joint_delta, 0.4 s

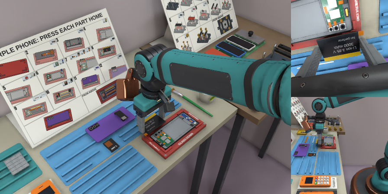R joints 26 -6 119 0 67 -6, 514 -223 34, 0 1 -100, 36 93 1, 77. Camera 264 336 702, 32 -66 -68, -90 -44 0

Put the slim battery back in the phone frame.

R569455546494498434497
